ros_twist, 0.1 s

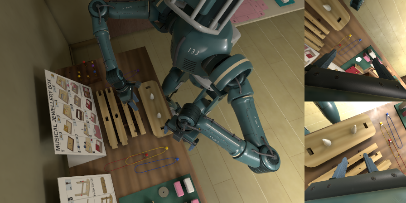R 375 -13 105, -19 44 -88, 51 81 30, 49. L 335 282 244, 13 5 -99, -35 94 0, 110. Base. Camera 547 435 1097, -23 -38 -90, -84 54 -2

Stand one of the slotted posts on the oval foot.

right_twist: {linear: {x: 0.111, y: 0.012, z: -0.007}, angular: {x: 0.25, y: 0.51, z: -1.18}}
right_gripper: {position: 0.049}
left_twist: {linear: {x: 0.000, y: 0.000, z: 0.000}, angular: {x: 0.00, y: 0.00, z: 0.00}}
left_gripper: {position: 0.110}
cmd_vel: {linear: {x: 0.000, y: 0.000}, angular: {z: 0.00}}
